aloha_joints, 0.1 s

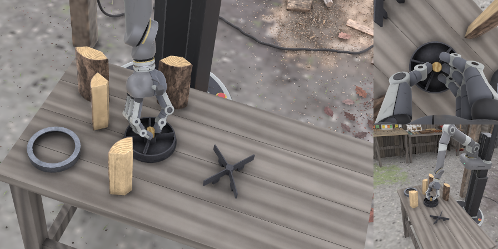R joints -18 53 11 114 -19 -15 80, 545 321 55, 29 39 -88, 86 -51 6, 20, tips 0 -20 175, 30 17 176, 0 23 178, -30 17 176. Torso joints 862. Camera 1458 968 1369, -57 -33 -75, -58 81 8
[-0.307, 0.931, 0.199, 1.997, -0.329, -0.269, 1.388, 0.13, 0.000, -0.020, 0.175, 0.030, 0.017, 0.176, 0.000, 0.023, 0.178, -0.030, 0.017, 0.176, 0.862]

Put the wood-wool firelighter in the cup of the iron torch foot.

[-0.307, 0.932, 0.199, 1.996, -0.329, -0.269, 1.388, 0.15, 0.000, -0.022, 0.175, 0.030, 0.019, 0.176, 0.000, 0.025, 0.178, -0.030, 0.019, 0.176, 0.862]
